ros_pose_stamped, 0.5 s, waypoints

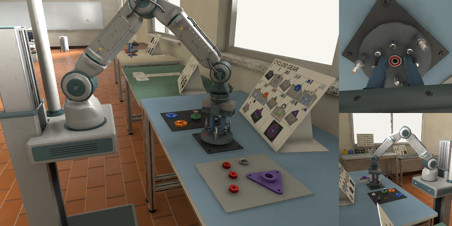R 541 -197 47, 0 0 -100, 71 -71 0, 28. Base. Camera 150 -956 441, 24 90 -36, 96 -26 -1
pose: {position: {x: 0.5413, y: -0.1971, z: 0.0470}, orientation: {x: 0.924, y: 0.382, z: -0.001, w: 0.000}}
gripper: {position: 0.0281}
base: {forward: 0.0000, left: 0.0000, turn_left: 0.000}

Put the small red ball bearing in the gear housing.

pose: {position: {x: 0.5447, y: -0.1851, z: 0.0912}, orientation: {x: 0.924, y: 0.382, z: -0.001, w: 0.000}}
base: {forward: 0.0002, left: 0.0000, turn_left: 0.001}
